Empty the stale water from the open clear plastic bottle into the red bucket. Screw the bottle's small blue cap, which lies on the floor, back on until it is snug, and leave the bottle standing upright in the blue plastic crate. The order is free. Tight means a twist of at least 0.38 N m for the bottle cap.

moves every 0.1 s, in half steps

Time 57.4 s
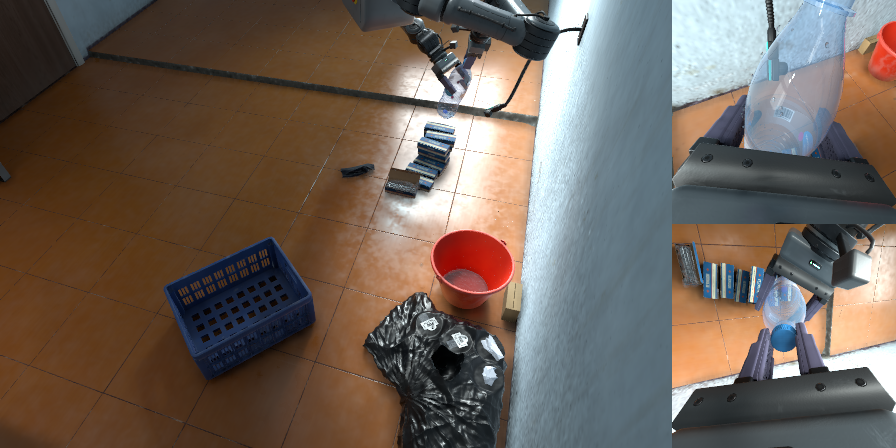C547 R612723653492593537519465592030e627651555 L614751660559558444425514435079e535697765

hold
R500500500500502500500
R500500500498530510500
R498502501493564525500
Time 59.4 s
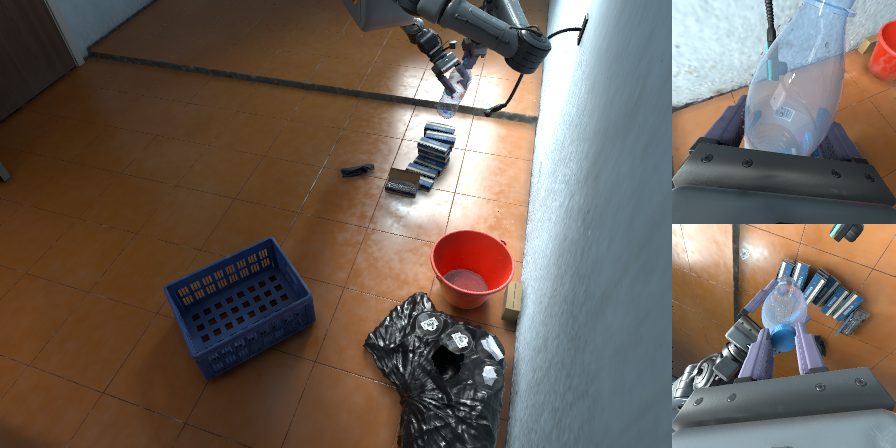C547 R612723653492593537503537407030e624661556 L614751660559558444425514436079e535697765

R498502501494586536500
R498502501494586536500
R498500501492586536500
R498502501494584536500
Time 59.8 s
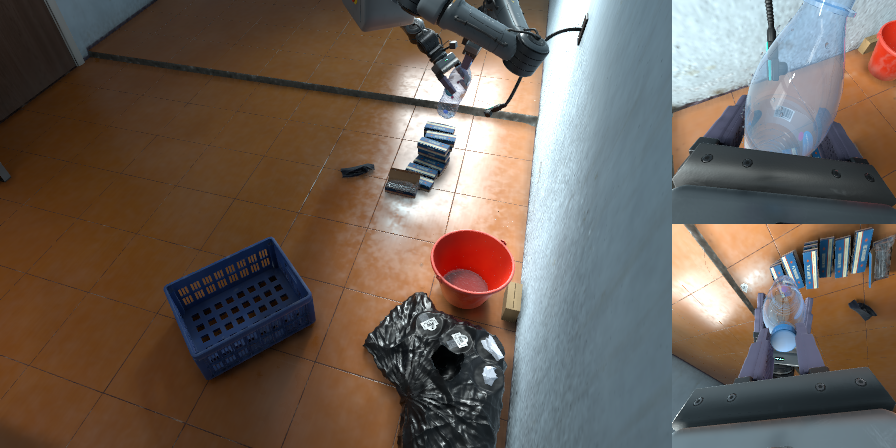C547 R612723653492593537437524426030e624663556 L614751660559558444425514436079e535697765

R498502501494572531500
R498500501495556524500
R498502501497544519500
R499502503497534514500
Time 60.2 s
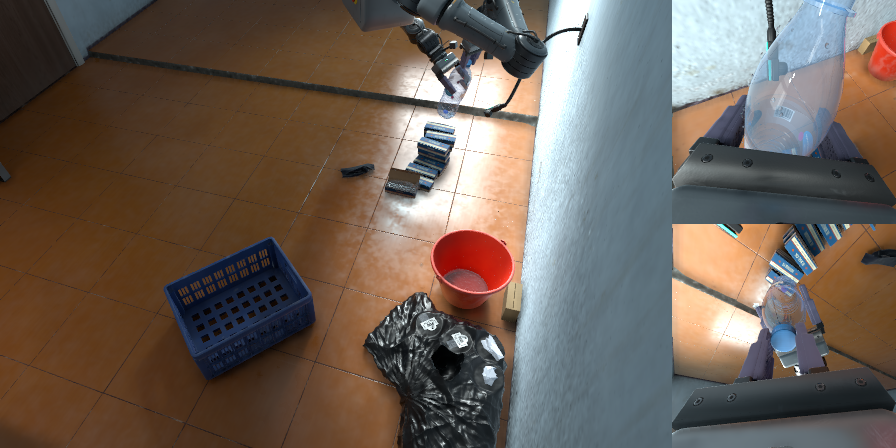C547 R612723653492593537408508462030e623665556 L614751660559558444425514436079e535697765

R498502501497530514500
R499500503499528513500
R499502503499528512500
R499502503499528512500
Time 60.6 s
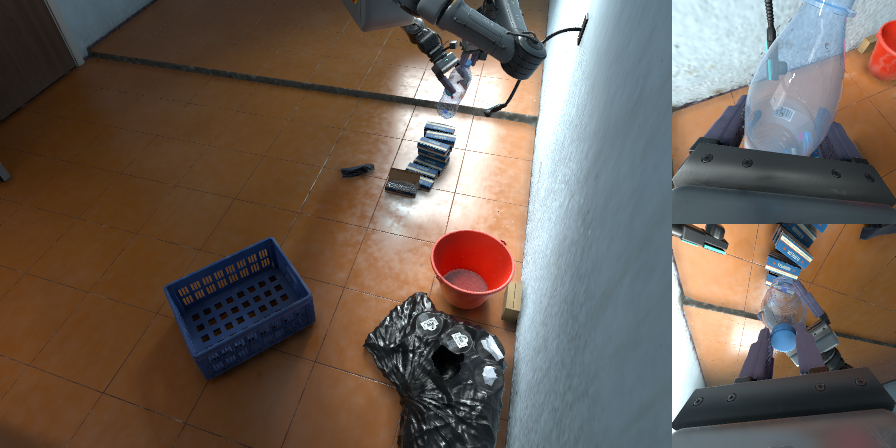C547 R612723653492593536401499483030e623665556 L614752660558558444424514436079e535697766

R499502503499530513500
R498502501497530514500
R500500500500498500500 L500500500500500500500
hold
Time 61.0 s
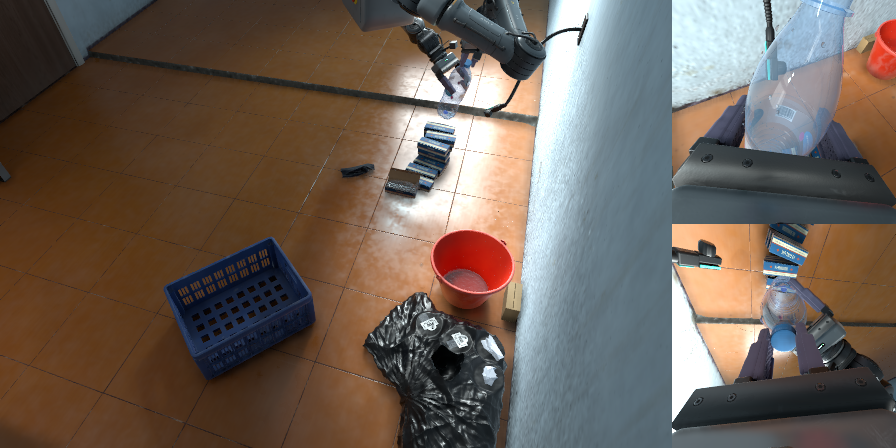C547 R613723654493593536400494496030e623666557 L614751660558558443424514436079e535697766

hold
L499500498498502501505
hold
L500500500
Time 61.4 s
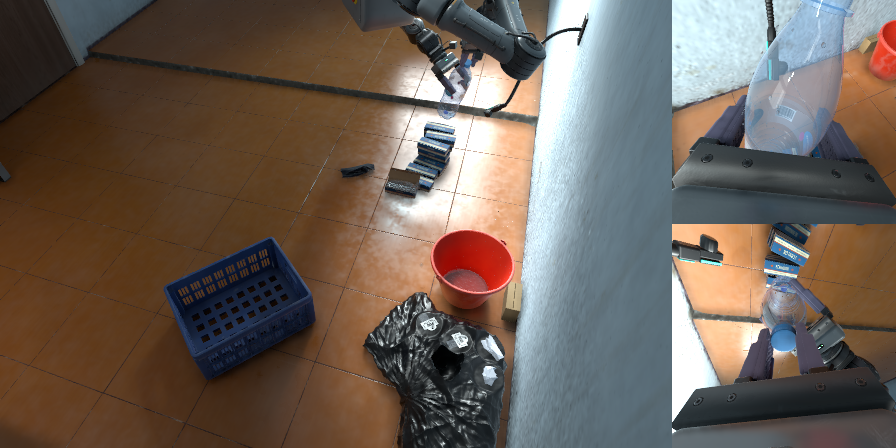C547 R612724653493593536400494494030e623666557 L614752660559558444425514436079e535697765

R500500500502496499500
hold
hold
R498498501499504503500e506488499
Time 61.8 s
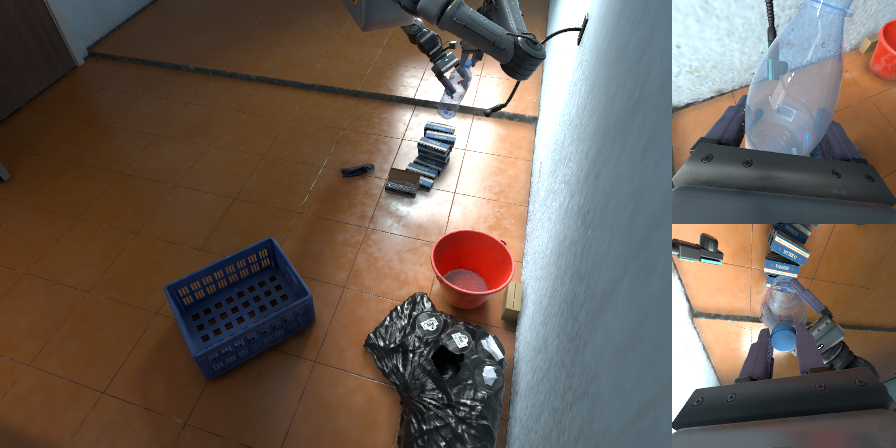C547 R612724653493593537400495494030e623666556 L614752660559558444425514436078e535697765

R498498501498514505500e509482500
R501498502499518507500e507482497
R503500501501518508500e502484495
R500500500501512506500
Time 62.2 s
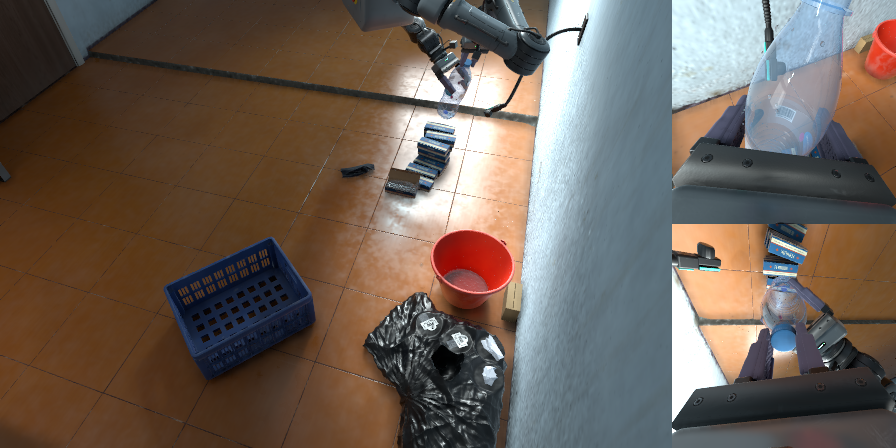C547 R613723654492593536400491503030e624662556 L613751660557558442423513438078e536696766

hold
hold
hold
hold
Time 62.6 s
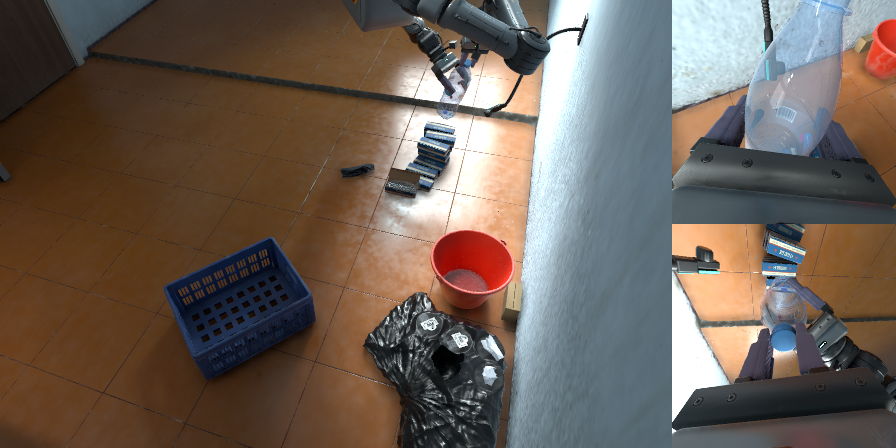C547 R612724653492593536401490505030e624662556 L613752660557558442423513438078e536696766

hold
hold
hold
hold
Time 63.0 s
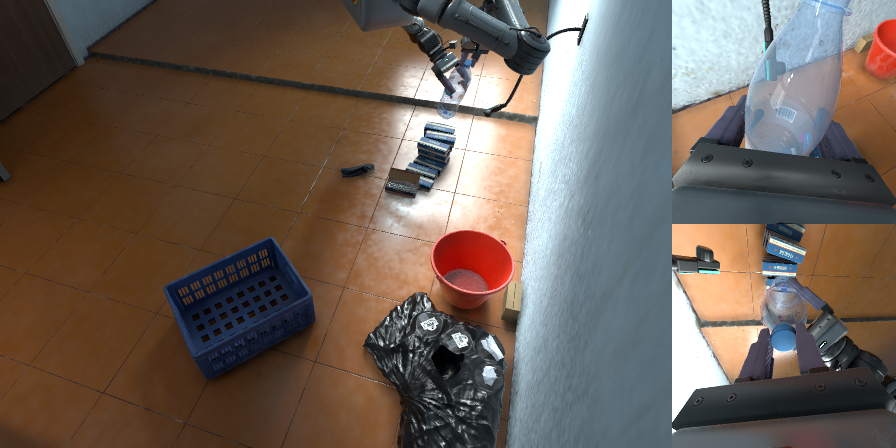C547 R612724653492593536401490505030e624662556 L613752660557558442423513438078e536696766

hold
hold
hold
hold
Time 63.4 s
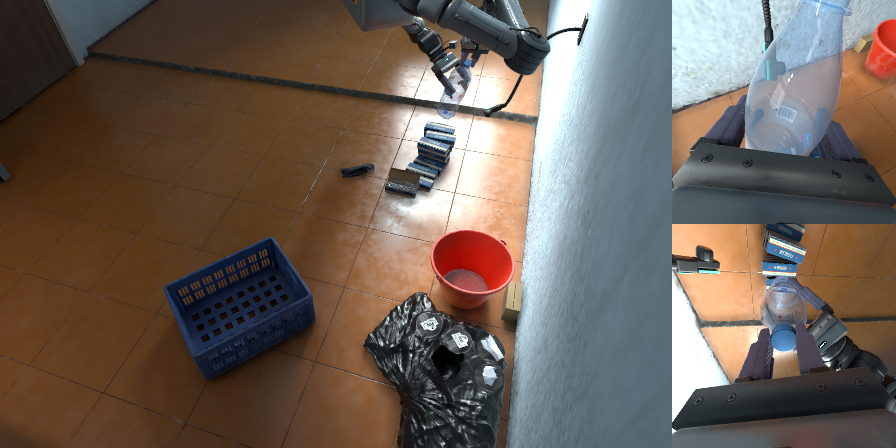C547 R612724654492593536401490505030e624662556 L613752660557558442423514438078e536696766

hold
hold
hold
hold
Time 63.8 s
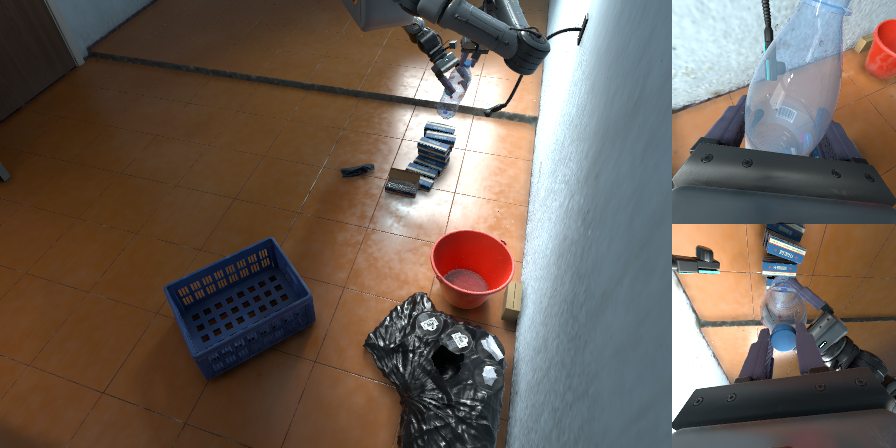C547 R612724653492593536401490505030e624662556 L613752660557558442423514438078e536696766

hold
hold
hold
hold
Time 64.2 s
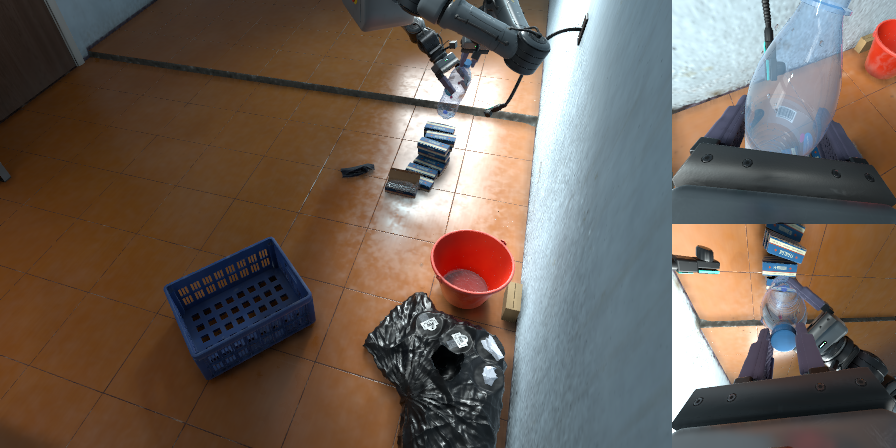C547 R612724653492593536401490505030e624662556 L613752660557558442423514438078e536696766

hold
hold
hold
hold
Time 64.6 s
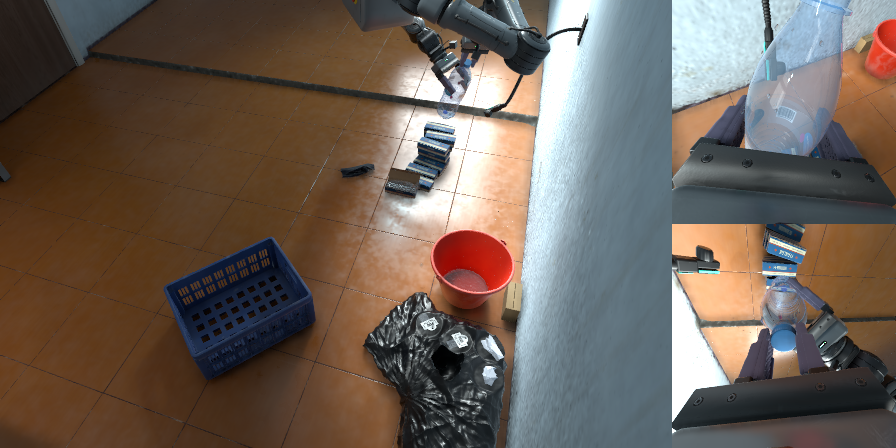C547 R612724653492593536401490505030e624662556 L613752660557558442423514438078e536696766

hold
hold
hold
hold
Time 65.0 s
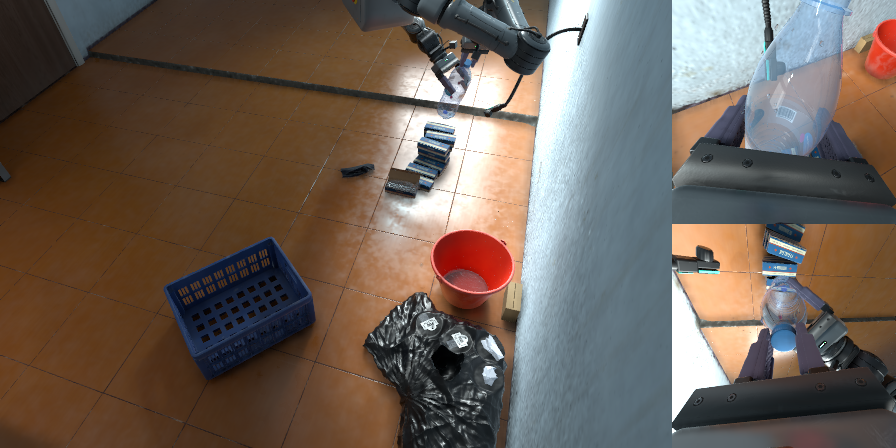C547 R612724653492593536401490505030e624662556 L613752660557558442423514438078e536696766

hold
hold
hold
hold
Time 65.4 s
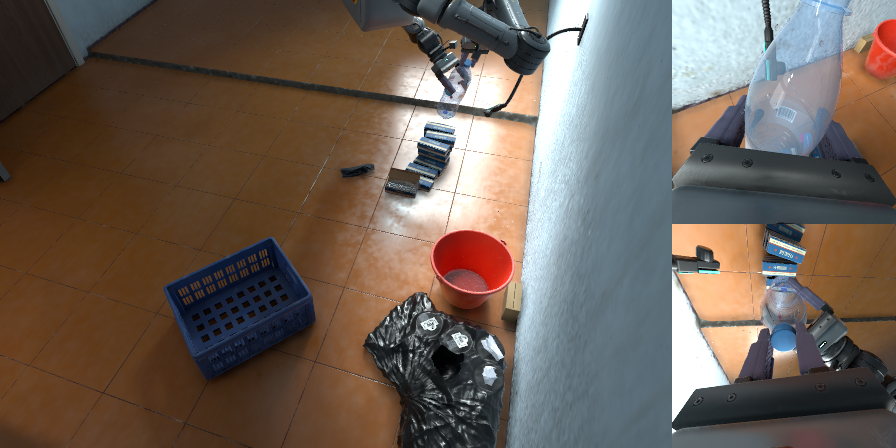C547 R612724653492593536401490505030e624662556 L613752660557558442423514438078e535696766

hold
hold
hold
hold
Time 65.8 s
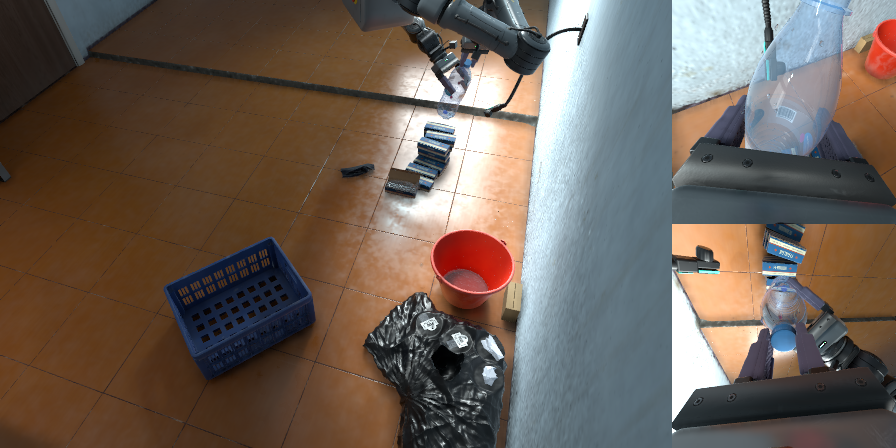C547 R612724653492593536401490505030e624662556 L613752660557558442423514438078e535696766

hold
hold
hold
hold
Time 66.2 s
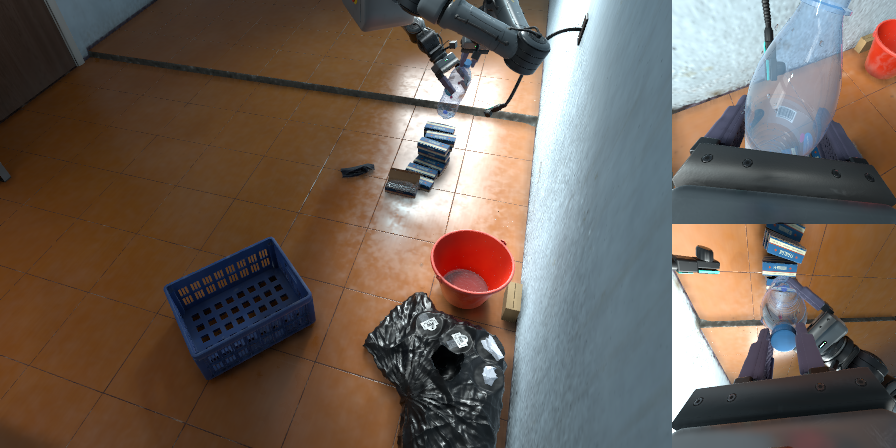C547 R612724653492593536401490505030e624662556 L613752660557558442423514437078e535696766

hold
hold
hold
hold
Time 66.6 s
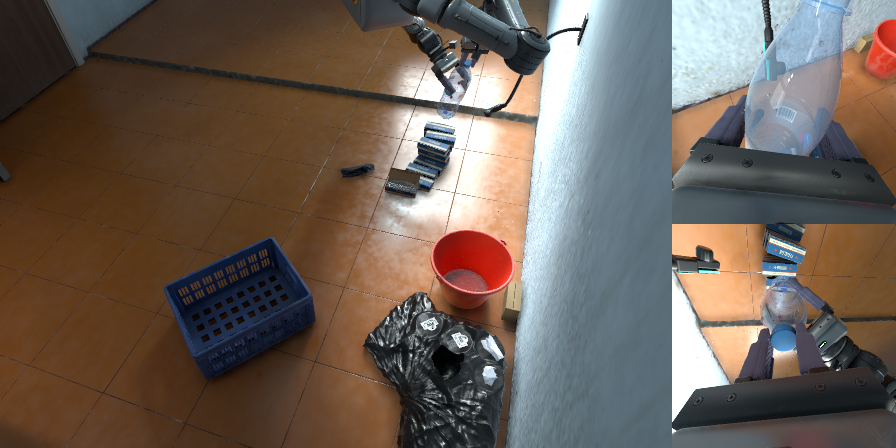C547 R612724653492593536401490505030e624662556 L613752660557558442423514437078e535696766

hold
hold
hold
hold
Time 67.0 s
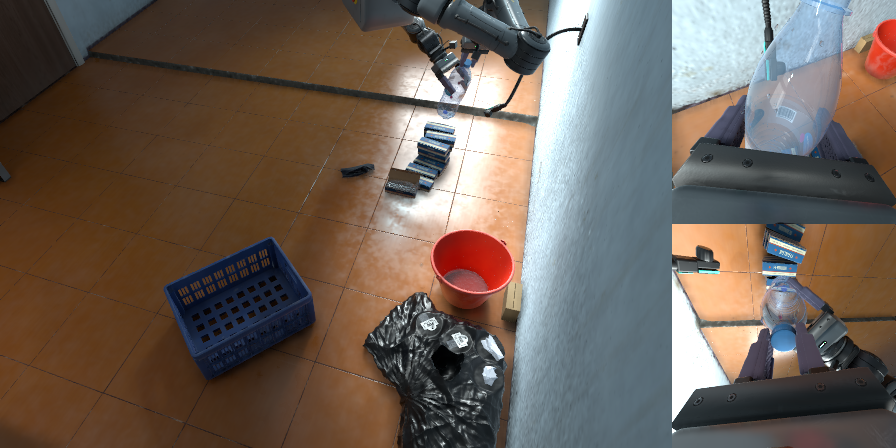C547 R612724653492593536401490505030e624662556 L613752660557558442423514437078e535696766

hold
hold
hold
hold
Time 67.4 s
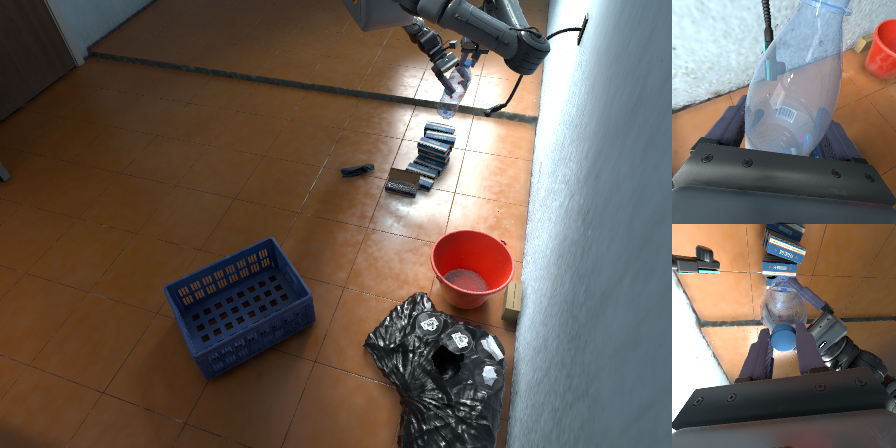C547 R612724653492593536401490505030e624662556 L613752660557558442423514437078e535696766

hold
hold
hold
hold
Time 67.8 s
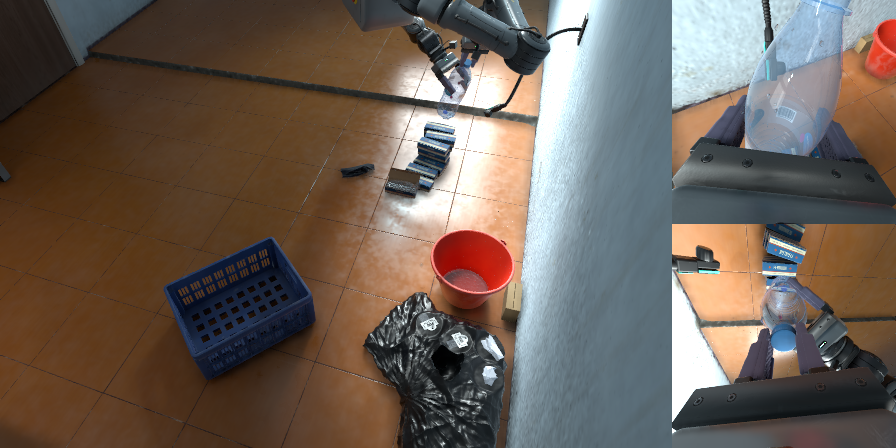C547 R612724654492593536401490505030e624662556 L613752660557558442423514437078e535696766

hold
hold
hold
hold
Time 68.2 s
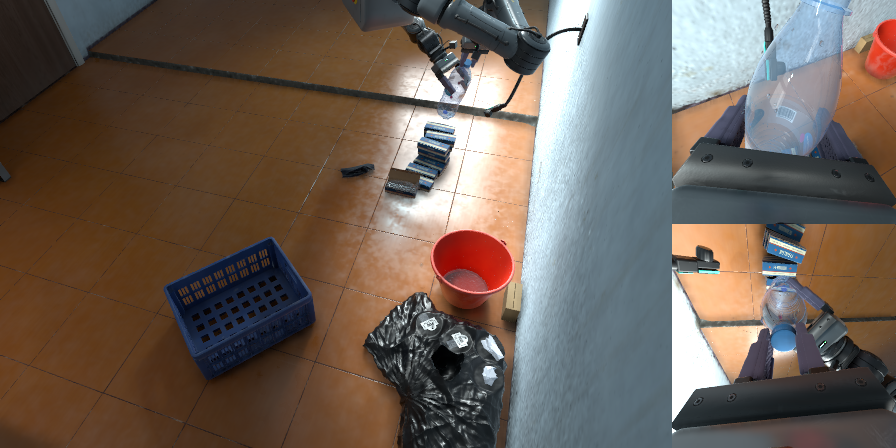C547 R612724654492593536401490505030e624662556 L613752660557558442423514437078e535696766

hold
hold
hold
R500500500502498499500e502490499
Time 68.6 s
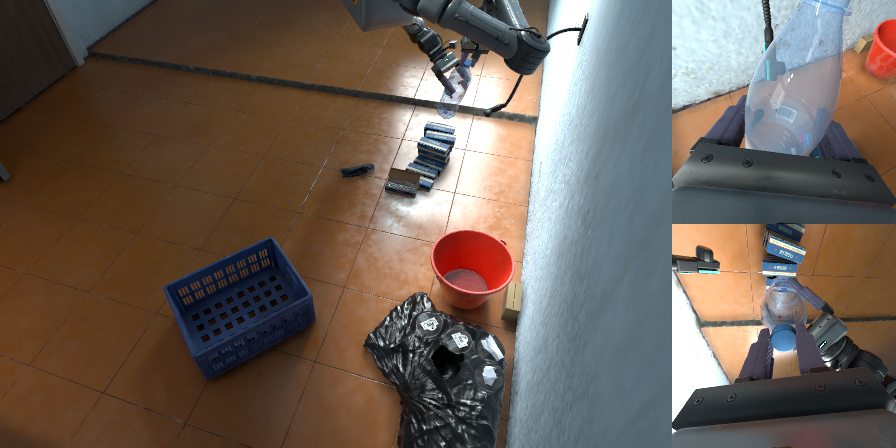C547 R612724654492593536401490505030e624662556 L613752660557558442423514437078e535696766

R500500500501492497500e505486496 L502500499501496502516
hold
R499500498501496497500
hold
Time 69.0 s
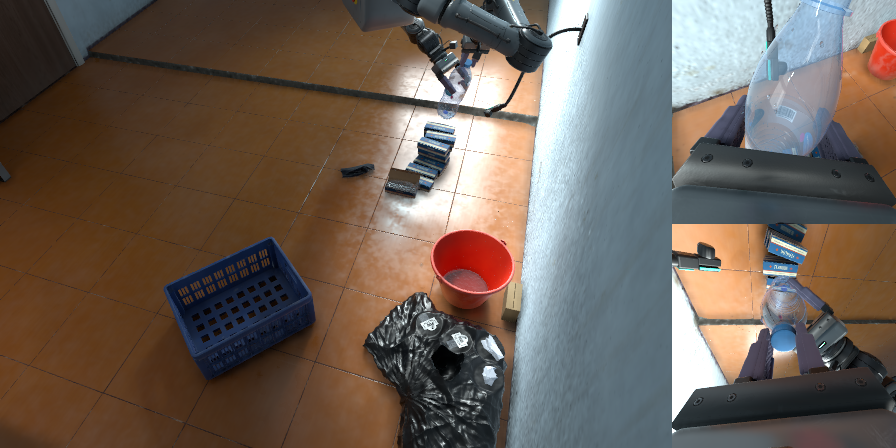C547 R612724653492593537400491501030e625660556 L614751660558558444424514436084e535697766

R498500501500498500500
hold
L497498503
L483484516
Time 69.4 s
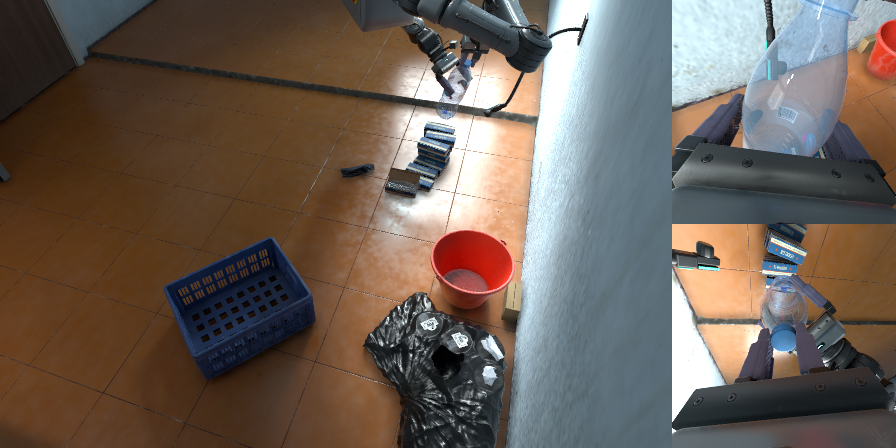C547 R612724653492593536400491500030e625660556 L613751660558559443424513436094e535697766

L466468532
L456462550
R497500499 L454462564
R499496478494492496500e506474493 L460472572
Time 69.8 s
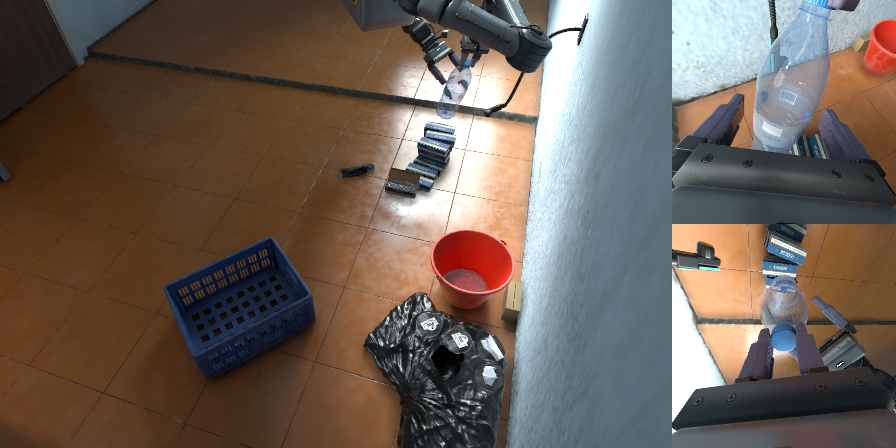C547 R612724653492593537400491500030e625660555 L605744670558559443424513436094e528688776

R501490454486484493500e512452493 L469484575
R503488437482480493500e512442493 L479494562
R504486429479478492500e511430491 L484498544
R503486427477478493500e510428493 L493498523
